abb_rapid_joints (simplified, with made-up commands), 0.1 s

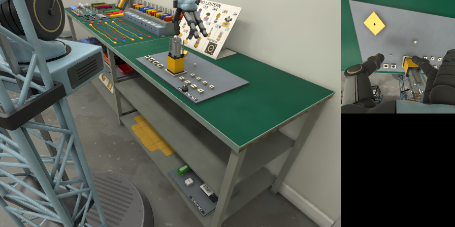R joints -9 45 -35 94 27 52 86, 738 -193 969, -5 -4 -100, -51 -86 6, 74, tips 0 -50 176, 30 122 159, 0 48 178, -30 124 157. Torso joints 536. Camera -335 -523 1288, 75 27 -60, 36 -93 2
MoveAbsJ [-9.4,44.9,-35.2,94.0,26.8,52.2,85.7], v10, fine, tool0;
g_MoveTo 74.0;
Set_thumb [0.0,-49.6,175.9];
Set_index [30.3,122.5,159.0];
Set_middle [0.0,47.7,177.7];
Set_ring [-30.3,124.3,157.0];
Set_torso [536.0];

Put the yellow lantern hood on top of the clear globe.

MoveAbsJ [-6.3,48.8,-29.3,89.0,25.7,49.4,73.4], v400, fine, tool0;
g_MoveTo 74.2;
Set_thumb [0.0,-50.6,176.2];
Set_index [30.3,125.7,155.8];
Set_middle [0.0,46.7,178.4];
Set_ring [-30.3,123.5,157.4];
